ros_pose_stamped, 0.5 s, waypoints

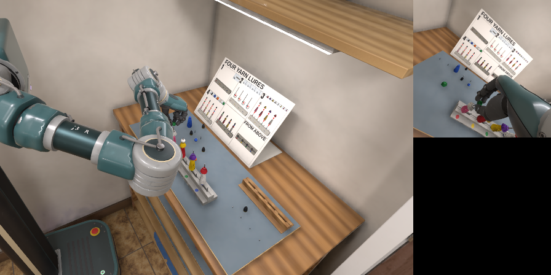R 504 -21 172, 1 -1 -100, 99 13 0, 6, tips 15 35 125, 25 55 126, 6 59 125, -10 41 62, -22 40 56. Camera 239 -706 750, 39 65 -66, 89 -44 10
pose: {position: {x: 0.5036, y: -0.0206, z: 0.1724}, orientation: {x: 0.659, y: 0.752, z: 0.000, w: 0.004}}
gripper: {position: 0.0064}
thumb: {thumb_x: 0.0149, thumb_y: 0.0352, thumb_z: 0.1248}
index: {index_x: 0.0246, index_y: 0.0545, index_z: 0.1259}
middle: {middle_x: 0.0063, middle_y: 0.0587, middle_z: 0.1252}
ring: {ring_x: -0.0102, ring_y: 0.0406, ring_z: 0.0619}
little: {little_x: -0.0217, little_y: 0.0404, little_z: 0.0558}

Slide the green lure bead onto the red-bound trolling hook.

pose: {position: {x: 0.5029, y: -0.0198, z: 0.1667}, orientation: {x: 0.658, y: 0.752, z: -0.014, w: 0.040}}
gripper: {position: 0.0000}
thumb: {thumb_x: 0.0158, thumb_y: 0.0404, thumb_z: 0.1233}
index: {index_x: 0.0230, index_y: 0.0514, index_z: 0.1248}
middle: {middle_x: 0.0062, middle_y: 0.0575, middle_z: 0.1248}
ring: {ring_x: -0.0103, ring_y: 0.0407, ring_z: 0.0620}
little: {little_x: -0.0213, little_y: 0.0404, little_z: 0.0558}
